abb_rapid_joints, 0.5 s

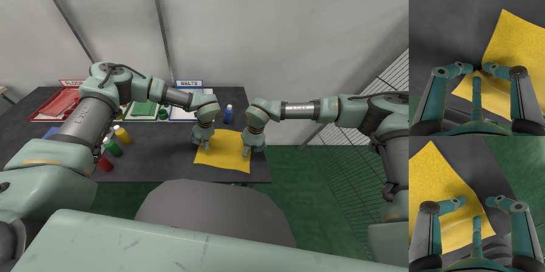R joints 91 29 -111 105 -123 90 21, 466 -150 837, 0 -10 -99, -87 -49 5, 43, tips 0 -31 144, 23 13 144, -26 15 144. L joints 91 18 -112 99 -119 88 26, 470 77 837, 0 10 -99, 86 -50 -5, 23, tips 0 23 144, 15 -8 142, -16 -10 143. Torso joints 357. Base. Head 8 52. Camera 100 10 1384, 61 9 -79, 14 -99 0
T_ROB_R: MoveAbsJ [90.5,29.4,-111.1,105.0,-123.3,90.0,20.7], vmax, fine, tool0;
T_ROB_R: g_MoveTo 42.6;
T_ROB_R: Set_thumb [0.0,-30.9,144.4];
T_ROB_R: Set_index [23.4,13.5,143.7];
T_ROB_R: Set_middle [-25.9,15.3,144.4];
T_ROB_L: MoveAbsJ [91.5,18.0,-112.4,99.0,-119.1,87.7,25.7], vmax, fine, tool0;
T_ROB_L: g_MoveTo 23.0;
T_ROB_L: Set_thumb [0.0,22.7,144.1];
T_ROB_L: Set_index [14.7,-8.3,142.5];
T_ROB_L: Set_middle [-16.3,-9.7,143.1];
Set_torso [356.5];
Set_base [0.0,0.0,0.0];
Set_head [8.1,52.0];

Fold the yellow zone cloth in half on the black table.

T_ROB_R: MoveAbsJ [90.2,28.9,-111.1,104.7,-123.6,90.0,21.0], vmax, fine, tool0;
T_ROB_R: g_MoveTo 13.5;
T_ROB_R: Set_thumb [0.0,-19.8,143.2];
T_ROB_R: Set_index [14.6,8.0,142.5];
T_ROB_R: Set_middle [-13.7,8.2,142.3];
T_ROB_L: MoveAbsJ [91.3,17.6,-112.4,98.8,-119.1,87.8,25.7], vmax, fine, tool0;
T_ROB_L: g_MoveTo 0.0;
T_ROB_L: Set_thumb [0.0,10.5,141.3];
T_ROB_L: Set_index [3.3,-2.1,139.0];
T_ROB_L: Set_middle [-3.8,-2.0,139.3];
Set_base [0.0,-0.1,0.0];
